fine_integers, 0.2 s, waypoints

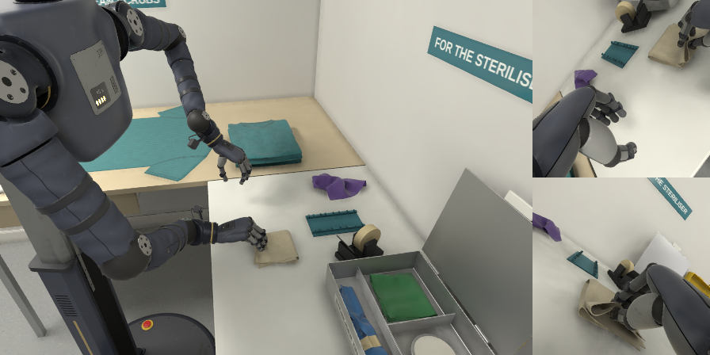R 423 86 882, 66 12 -74, 73 13 67, 0, tips 15 37 126, 22 51 126, 3 52 127, -13 47 122, -28 49 109. L 317 301 952, 1 0 -100, -99 15 -1, 41, tips 16 -19 124, 21 -75 125, 3 -75 125, -13 -76 121, -27 -78 109. Base. Camera 496 -663 1611, -6 83 -56, 100 6 -1
42293,8612,88213,16506,19676,7606,0,1526,3652,12575,2222,5109,12592,339,5167,12656,-1286,4673,12193,-2791,4929,10949,31747,30058,95152,-20422,23849,-106,4126,1551,-1864,12429,2088,-7490,12520,345,-7490,12529,-1297,-7608,12117,-2726,-7787,10883,0,0,0

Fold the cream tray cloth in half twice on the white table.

42276,8586,88225,16513,19676,7604,0,1564,4845,12196,2072,4560,12392,420,4853,12432,-1286,4920,12193,-2841,5127,10949,31746,30042,95160,-20422,23848,-104,4149,1581,-1795,12455,2085,-7508,12560,342,-7484,12533,-1294,-7612,12113,-2721,-7803,10882,10,-1,0
